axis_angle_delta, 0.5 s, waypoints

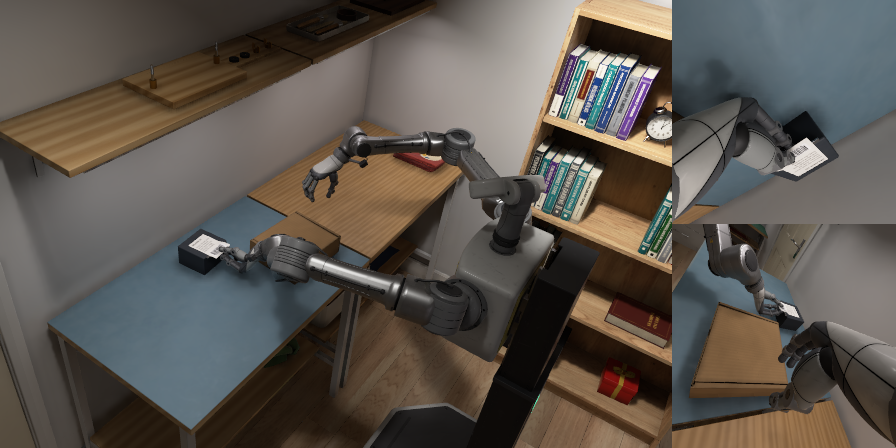R 738 -187 962, 3 5 -100, 51 86 6, 49, tips 13 18 134, 25 83 135, 6 84 135, -11 84 131. L 870 164 854, 99 10 0, 0 0 100, 0, tips 17 -42 134, 25 -55 136, 7 -55 135, -11 -51 131. Base. Camera -189 1282 2161, 40 -69 -60, -82 -56 10

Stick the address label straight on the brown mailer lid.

right position: 0.0 0.1 0.0; gripper: 5.0; thumb: 0.0 0.0 0.0; index: 0.0 0.0 0.0; ring: 0.0 0.0 0.0
left position: 0.0 0.1 0.1; rotation: -0.08 1.00 0.00 2.9; thumb: 0.1 -0.8 -0.2; index: -0.1 0.5 -0.2; middle: 0.0 0.3 -0.1; ring: 0.0 0.0 0.0
base: 0.0 0.0 0.0
